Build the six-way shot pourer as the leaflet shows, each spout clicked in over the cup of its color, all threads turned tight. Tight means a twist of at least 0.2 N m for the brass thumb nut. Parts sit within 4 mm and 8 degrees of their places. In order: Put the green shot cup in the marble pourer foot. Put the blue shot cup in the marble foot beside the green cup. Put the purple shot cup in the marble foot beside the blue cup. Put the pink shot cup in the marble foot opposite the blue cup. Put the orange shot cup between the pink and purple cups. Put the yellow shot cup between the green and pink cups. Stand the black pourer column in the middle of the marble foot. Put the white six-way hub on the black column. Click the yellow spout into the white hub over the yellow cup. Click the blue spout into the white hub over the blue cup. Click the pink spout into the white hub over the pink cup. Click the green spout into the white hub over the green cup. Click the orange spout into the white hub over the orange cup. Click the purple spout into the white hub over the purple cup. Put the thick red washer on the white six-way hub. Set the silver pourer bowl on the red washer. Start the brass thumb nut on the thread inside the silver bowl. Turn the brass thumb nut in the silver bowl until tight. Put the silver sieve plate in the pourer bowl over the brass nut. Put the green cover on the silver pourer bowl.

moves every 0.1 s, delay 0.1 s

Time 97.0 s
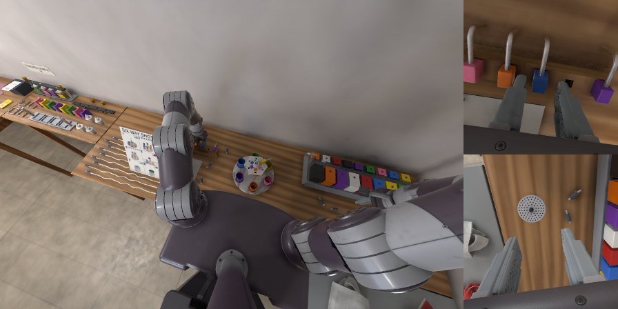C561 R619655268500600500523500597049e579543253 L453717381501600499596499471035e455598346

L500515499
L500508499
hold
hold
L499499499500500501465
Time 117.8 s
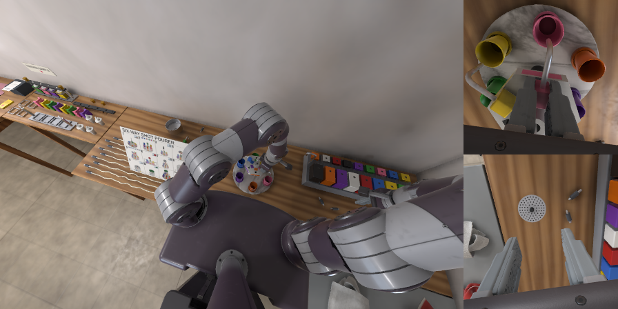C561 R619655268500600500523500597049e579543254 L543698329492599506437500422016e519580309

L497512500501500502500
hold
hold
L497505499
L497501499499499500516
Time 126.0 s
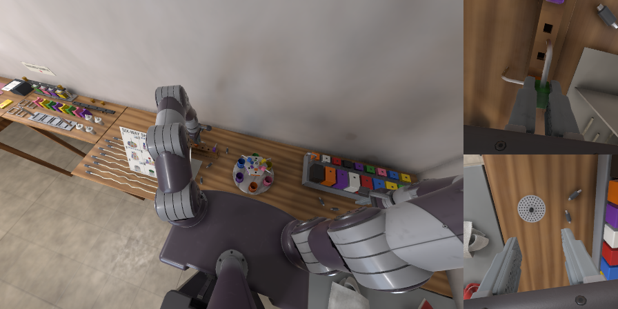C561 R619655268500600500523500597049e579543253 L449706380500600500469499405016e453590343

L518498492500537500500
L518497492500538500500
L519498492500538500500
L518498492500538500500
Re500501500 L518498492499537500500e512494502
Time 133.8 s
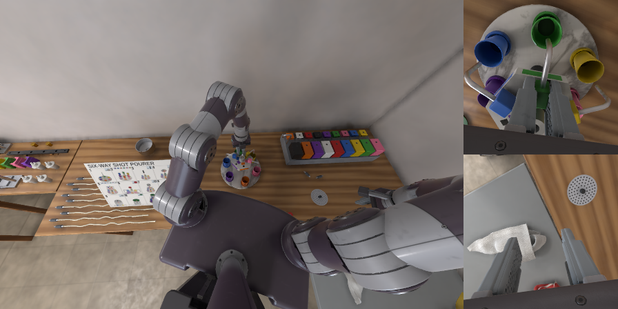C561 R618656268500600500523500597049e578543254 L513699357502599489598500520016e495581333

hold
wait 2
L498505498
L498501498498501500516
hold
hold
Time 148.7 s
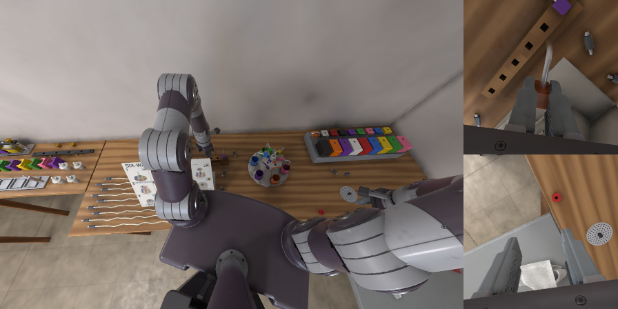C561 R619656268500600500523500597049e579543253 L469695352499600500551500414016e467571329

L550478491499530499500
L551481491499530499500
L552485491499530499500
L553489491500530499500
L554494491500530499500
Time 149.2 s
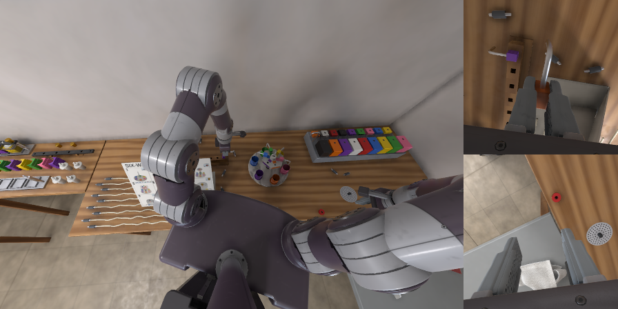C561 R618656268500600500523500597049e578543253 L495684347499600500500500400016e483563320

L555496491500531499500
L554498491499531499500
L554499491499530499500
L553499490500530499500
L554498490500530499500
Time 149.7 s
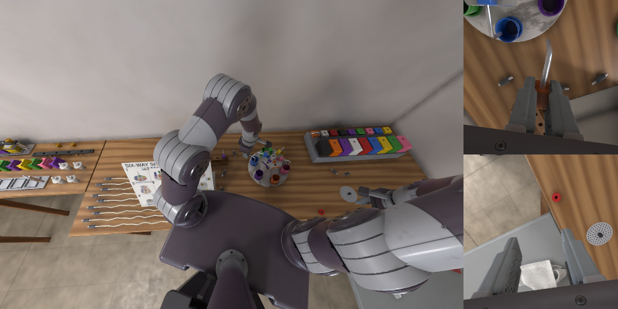C561 R618656268500600500523500597049e578543253 L522682343499600499448499415016e499566315

L554498490500531499500
L553498491500530499500
L552500491500529499500
L547504492500527499500
L536511494500524499500
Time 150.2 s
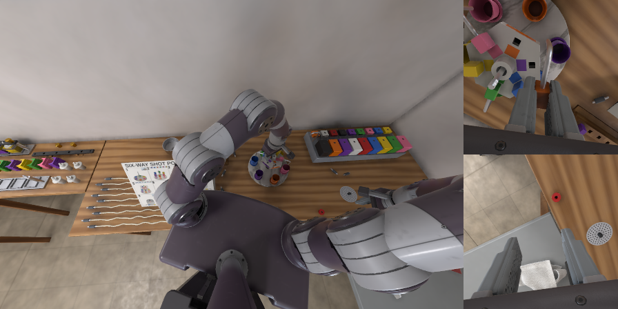C561 R618656268500600500523500597049e578543253 L550682338499600500411499454016e513573310

L524517496500519499500
L512513497500512499500
hold
hold
hold
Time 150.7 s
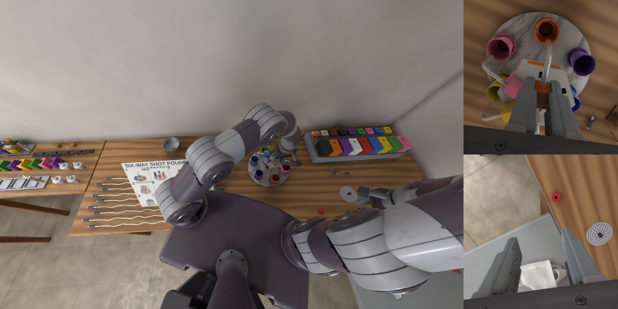C561 R618656268499600500523500597049e578543253 L561688336499600500402499480016e520581309

hold
L498504500
L496510500
L496512499502500500500
L498510499503500500500
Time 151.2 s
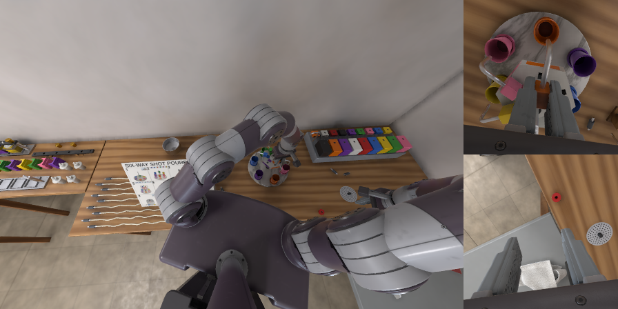C561 R618656268499600500523500597049e578543253 L561690336500600500402499480016e520582310

L499509498504500501500
L499509498504500501500
L499510499504500500500
L499512500503500500500
L499512500503500501500
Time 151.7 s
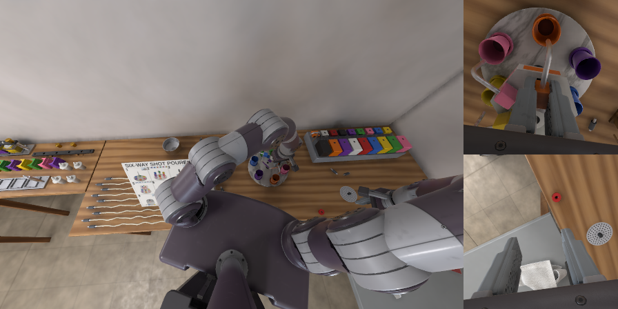C561 R618656268499600500523500597049e578543253 L561695336499600506402500480016e522585309

L498514500504500501500
hold
L498509501
L498507501
hold
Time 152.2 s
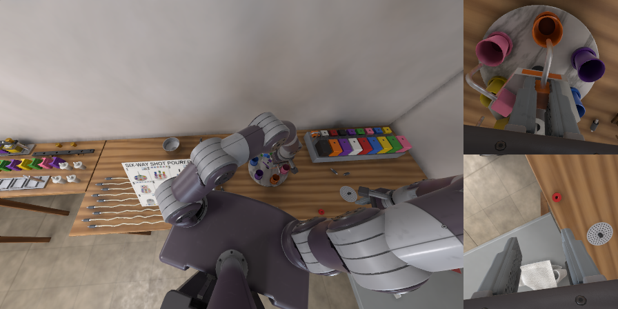C561 R619656268499600500523500597049e579543253 L561698336498600508402500480016e523587309

L498507501
L498509501502499500500
L498511501503499501500
L497513501503500501500
L497515501503500501500
hold
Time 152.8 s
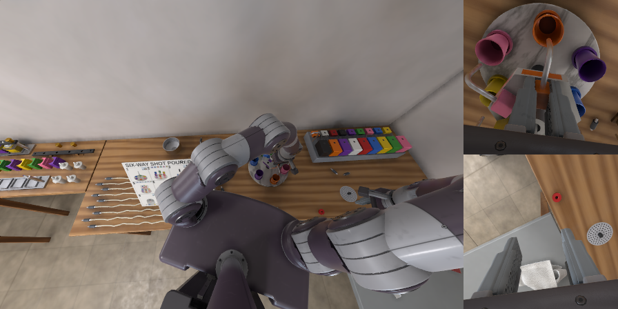C561 R619656268500600500523500597049e579543254 L562699336498599511402500480016e524588309

hold
hold
L498512501
L498513501
hold
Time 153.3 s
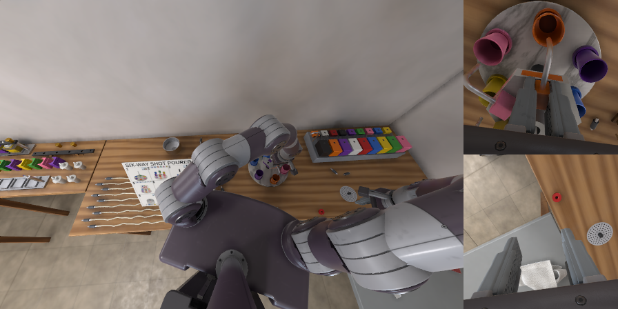C561 R619656268500600500523500597049e579543254 L562700337497599512402500479016e525589308

hold
hold
L498514501
L498515501
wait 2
L498509500499500500500
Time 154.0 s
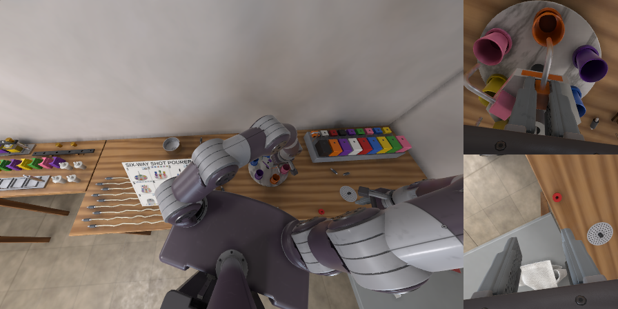C561 R619655268500600500523500597049e579543254 L562700337497599513402500480016e525589309

L498504500
L498503500503500501500
L498502500506500501500
hold
L498502500503501501500
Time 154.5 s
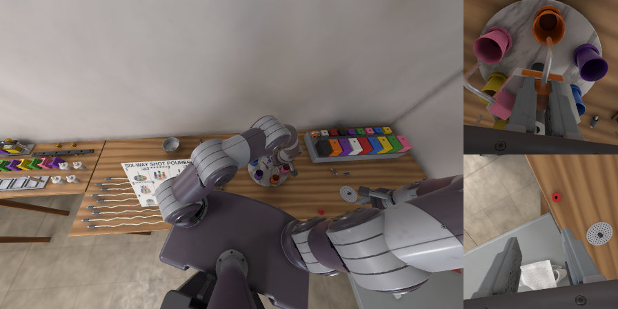C561 R618655268499600500523500597049e578543253 L561699336497599516402500479016e524588306

hold
hold
hold
L499501500501500500516
hold
hold
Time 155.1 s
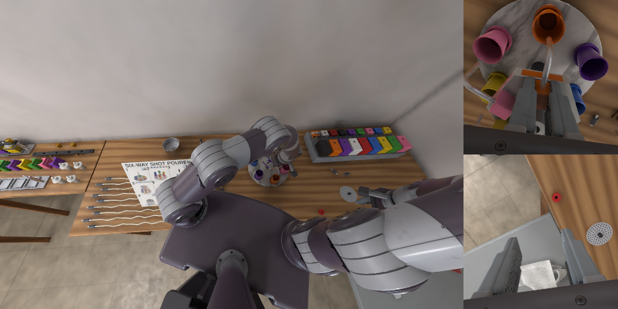C561 R618656268499600500523500597049e578543253 L561700336496599516402500480020e524588306

hold
hold
hold
L498488500
L497477500500501500500
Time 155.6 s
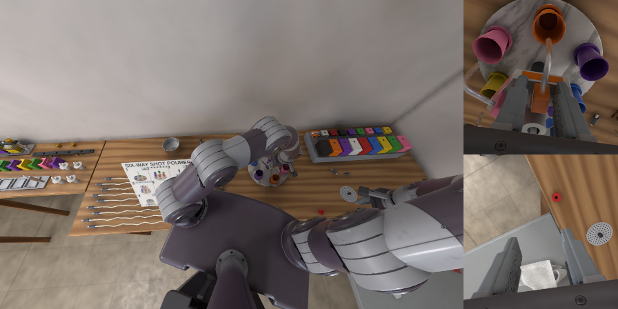C561 R618656268499600500523500597049e578543253 L561700336496598517402500480032e524588306

L491472502499509500500
L483475504498518500500
L476484508496528500500
L471495510495535501503
L468502510495539502500
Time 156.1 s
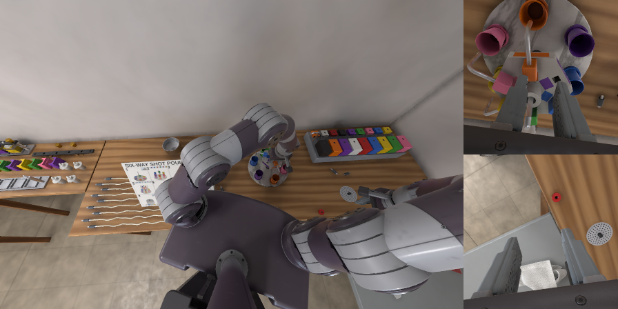C561 R618656268499600500523500597049e578543253 L555689338500599514400500503032e517577307

L467503510495539502500
L467504510495540503500
L467504510495540504500
L466504510496540505500
L466504510497539505500
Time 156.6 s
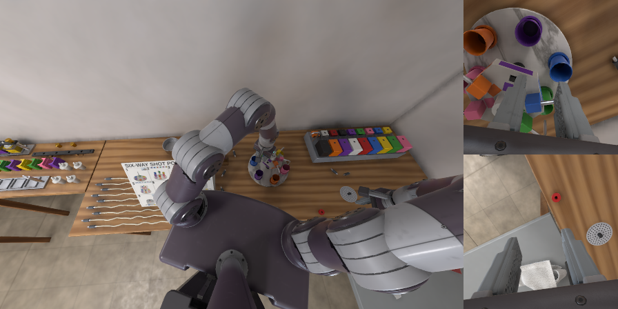C561 R618656268499600500523500597049e578543253 L539690343503600503426500568035e509574316

L467504511499539503500
L467504511500539501500
L466505511500539501500
L466505511500540501500
L468505512501540500500
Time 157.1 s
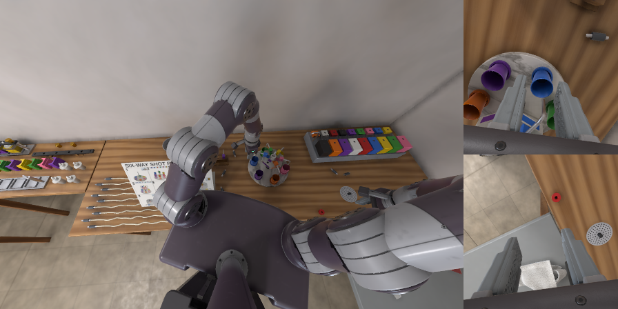C561 R618656268499600500523500597049e578543253 L522693350500600499488501599035e500575323

L468506512501540500500
L467507511500540501500
L467507511500540501500
L467507512501540500500
L468508511501540500500
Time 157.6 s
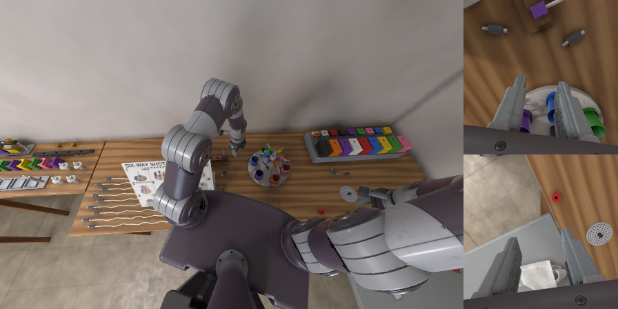C561 R618656268499600500523500597049e578543253 L506696356500600499557501582035e491576329

L469510510500539500500
L470513510500539501500
L475518509501538501500
L481520507501535500500
L489513503500522500500
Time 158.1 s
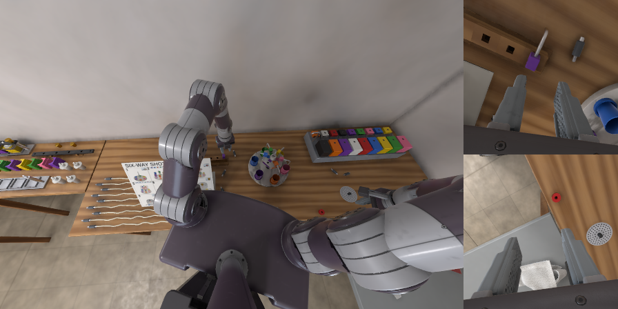C561 R619656268499600500523500597049e578543253 L491703362500600499597501525035e482582336

hold
L499500499501501500500
L500499499
hold
hold
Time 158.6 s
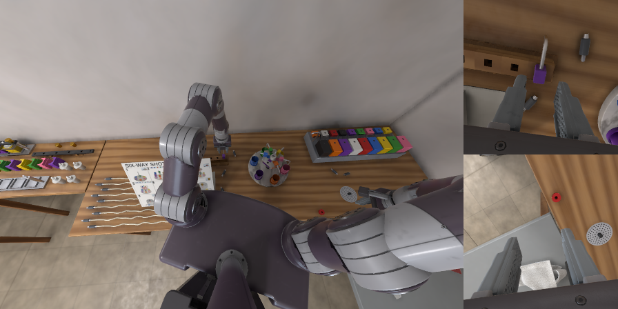C561 R618656268500600500523500597049e578543253 L488707363500600499600500506035e480585337

hold
L499513497
L499525496
L499530496
L499526498
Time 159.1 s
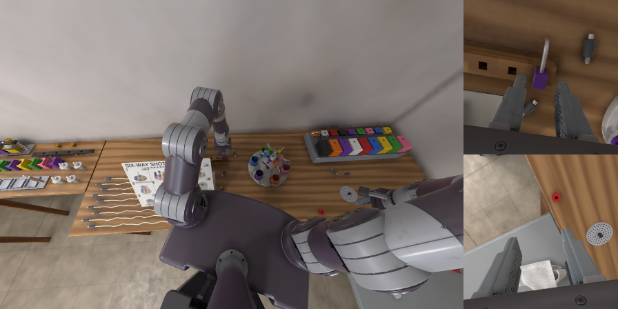C561 R618656268500600500523500597049e578543253 L488714363500600499600500506035e481589339

L499521499
L499515500
L499508499
hold
hold
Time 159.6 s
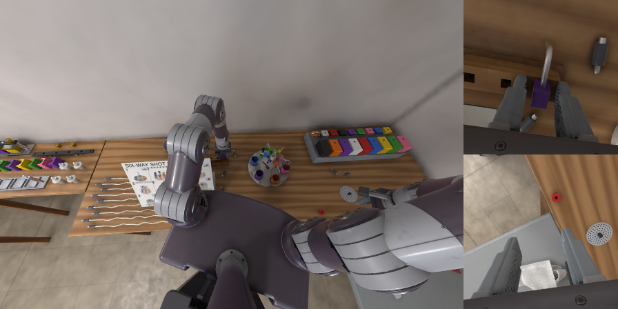C561 R618656268500600500523500597049e578543252 L488722362500600499600500506035e481599341

L500499499500501500465
hold
L499499500500500500500
L499499500
hold
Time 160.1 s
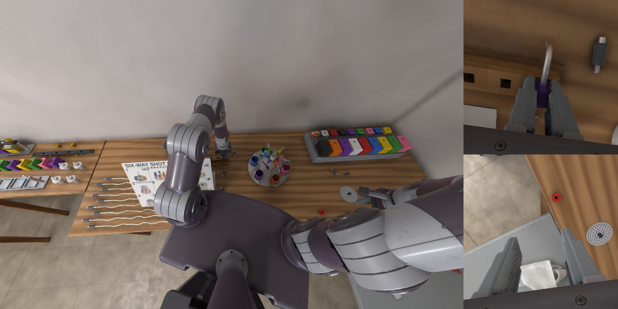C561 R618656268500600500523500597049e578543253 L488722362500600499600500506016e481599341

hold
L499489499
L500477498500499500500
L505468497500494500500
L513466494500487500500
L522469491500477500500
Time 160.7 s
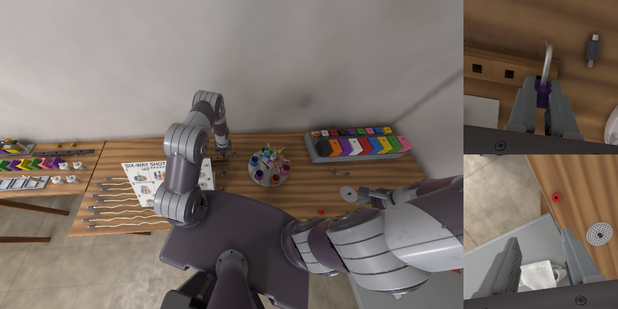C561 R618656268500600500523500597049e578543252 L489715362500600500600500509016e481591339

L529476488499468500500
L534482487499463499500
L536485487500462499500
L536486486500463499500
L537485486500462499500
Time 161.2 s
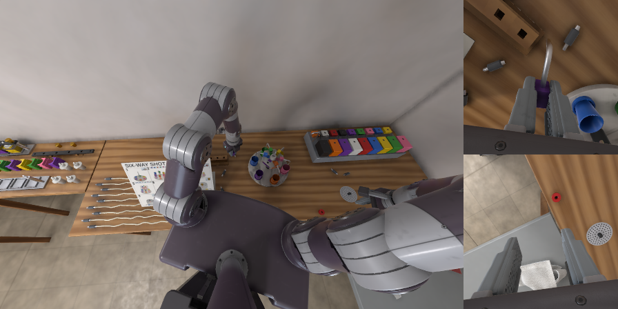C561 R618656268500600500523500597049e578543253 L504703357499600500580501560016e491581331

L536486485499462499500
L536486485499462499500
L536486486500462499500
L536486487500462500500
L536486486499462500500
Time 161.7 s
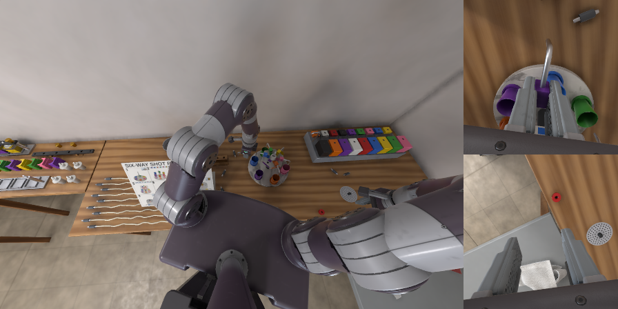C561 R618656268500600500523500597049e578543253 L523695349499600500523500597016e502576323

L536487485499462499500
L537487486500462499500
L535489486500463499500
L532493487500466499500
L527497489500471499500
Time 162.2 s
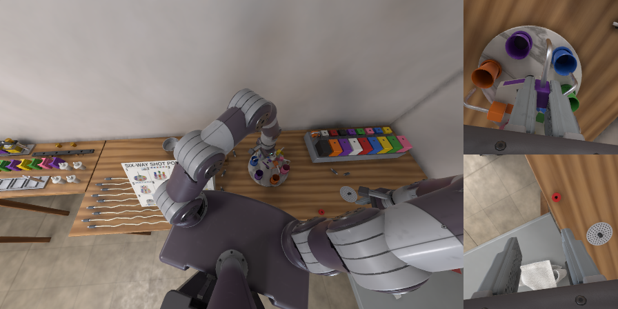C561 R618656268499600500523500597049e578543253 L542689342499600500457500590016e511575315

L516499493500482499500
L505499497
hold
hold
hold
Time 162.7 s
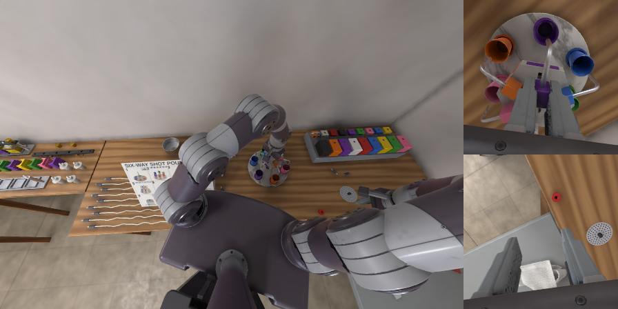C561 R618656268499600500523500597049e578543253 L550688339499600500433500575016e514576313

hold
L498499500
hold
hold
hold
L500504500
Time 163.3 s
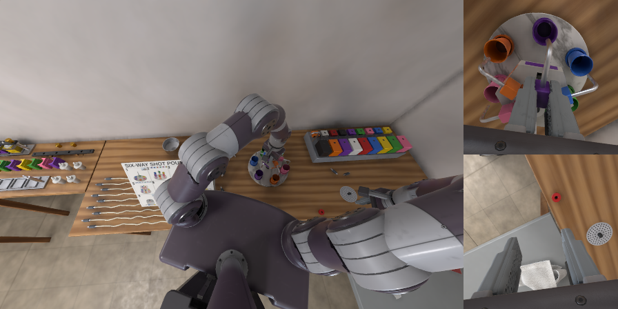C561 R618656268499600500523500597049e578543253 L549688339499600500433500575016e514576313

L500508501
L500510500501500499500
L499510500502500498500
L498510499503501497500
L498510498503501496500
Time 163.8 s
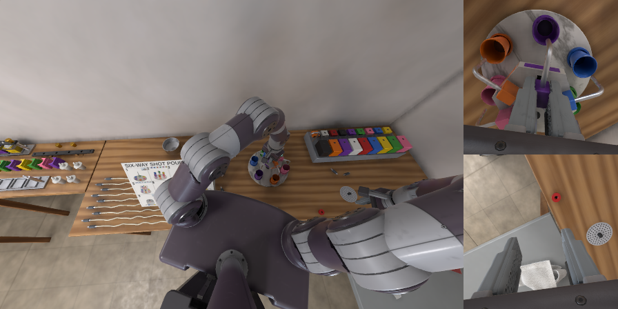C561 R618656268499600500523500597049e578543253 L550693339501600501434500575016e515579313

L499510499503500497500
L499511499502500498500
L499511500502500498500
L499512500502500497500
L500510501
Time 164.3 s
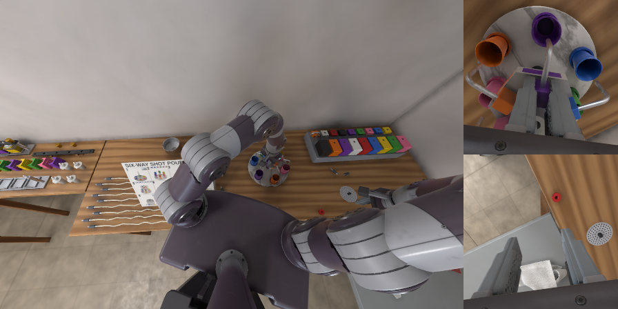C561 R618656268500600500523500597049e578543253 L550697340505600505434499575016e516581314

hold
hold
hold
L500507501501500498500
L500508501502500498500
L500509501502501497500
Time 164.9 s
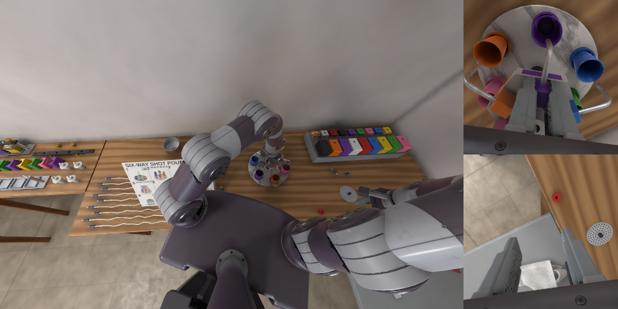C561 R619656268500600500523500597049e579543253 L550699340506600505433500574016e516582314

L501509501502501497500
L501509501
hold
hold
L500505500
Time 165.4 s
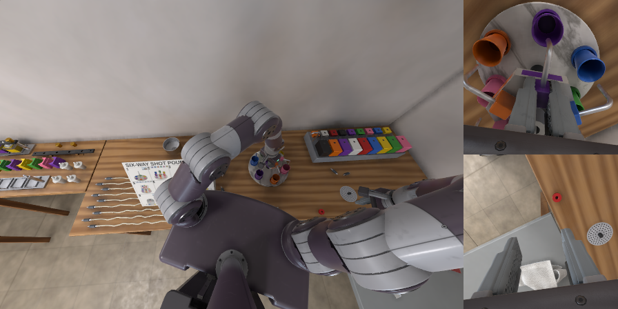C561 R619656268500600500523500597049e579543254 L550699340508599507433500575016e517583315

L500501500
hold
L500501500
hold
hold
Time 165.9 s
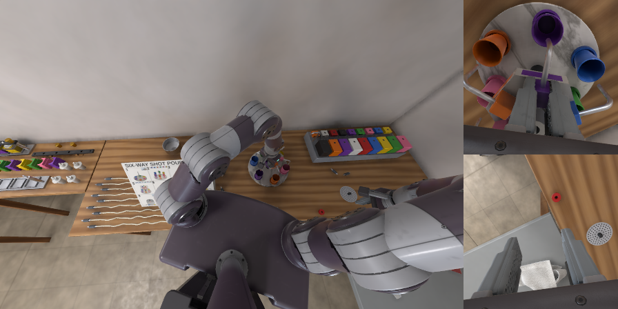C561 R618656268499600500523500597049e578543253 L550699339508599507433500575016e516582314

hold
L500501500501501499516
hold
hold
hold
L499499500500500500500
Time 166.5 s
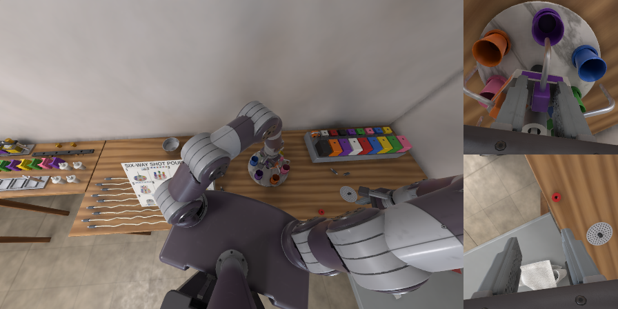C561 R618656268499600500523500597049e578543253 L550700339508599508434500575032e516582313

hold
hold
hold
R501515502 L498487499
R503532505 L496475499500499500500
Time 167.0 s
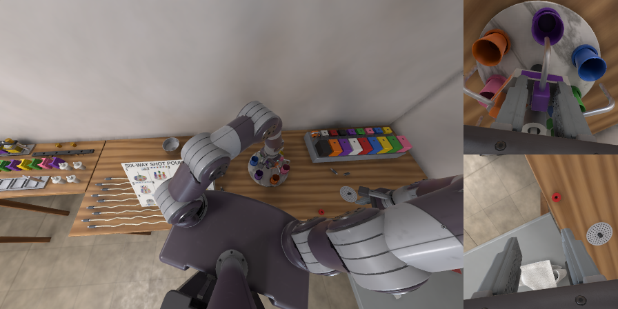C561 R618656268500600500523500597049e578543253 L550699340508599507434500575032e516582313

R504543507 L488466498499495501500
R505546508 L476465497498491502500
R505549508500499499500 L461469495497487503500
R504549508 L450476493496484504500
R504549508 L444481493495482504500
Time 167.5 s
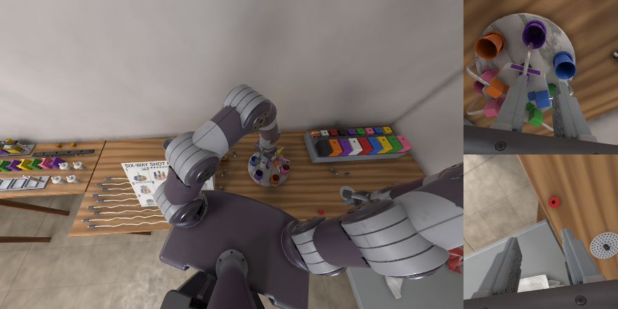C561 R621680272499600499522501598049e594556261 L538683338505600506424500565032e507568311

R505548509 L443483493494481504500
R505550509 L443482493496481503500
R505549508 L443482493498481502500
R505547507 L443482493499481501500
R504543506501499499500 L443482493499481501500
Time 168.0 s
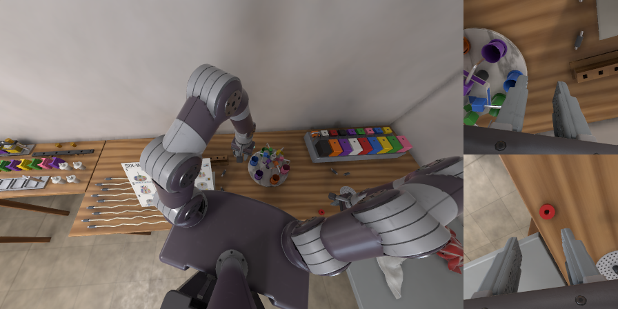C561 R624706276499600499522501598049e608578269 L510674336500600500407500536032e491556309

R503538505 L442481493499481501500
R502529504 L443482493499481501500
R500517502 L443482493500481501500
R499505501 L443482493500481501500
L442482493500481501500
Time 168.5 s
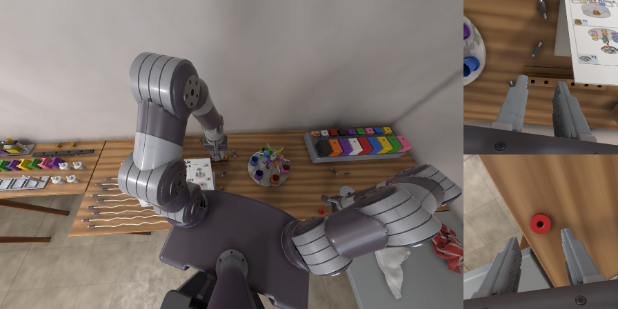C561 R626721279499600500521500598049e614595273 L481664333501600500400501503032e472546302

L442484493499481501500
L442487493499482502500
L442490493500482502500
L441493493500481502500
L440494493499481501500
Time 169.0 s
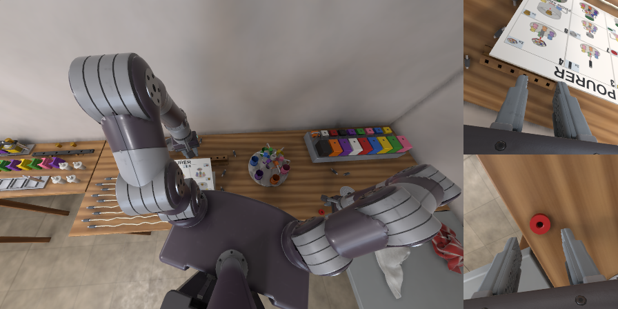C561 R626721279499600500521500598049e614595273 L452657331502600500405501470032e459542293

L442496493499482501500
L444497494500482502500
L451497494500484502500
L461498495499488501500
L477499496499493501500
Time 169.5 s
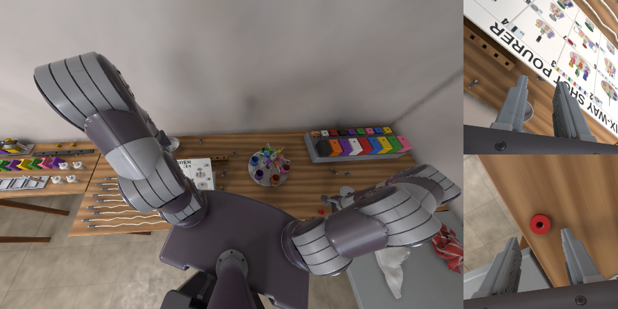C561 R626721279500600500521500598049e614595273 L426655328502600500418501442032e449542293

hold
L498499499
hold
R500500499
hold
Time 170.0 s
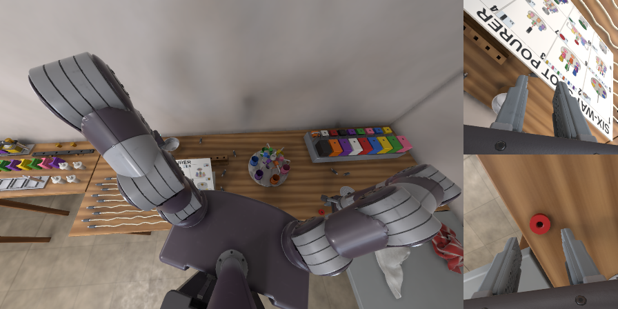C561 R626721279500600500521500598049e614595273 L422655328501600499421500439032e446543294

R499506499
R498517500 L499500500
R498525500
R498525499
R499521499
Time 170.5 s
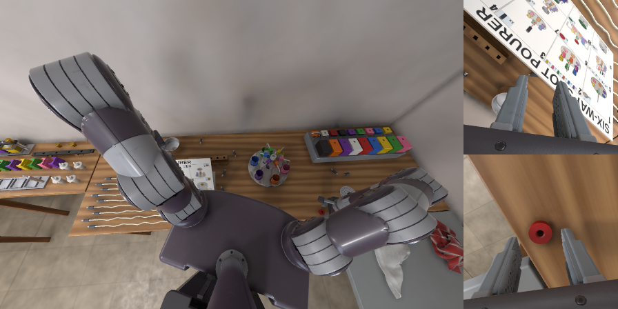C561 R626729279499600500521500598049e615601274 L422655328501600499421500439032e446543294

R499517499e497518500 Le500499500
R499510500e497512500
R499504499e499505501
Re500503501
R499503499500500500460
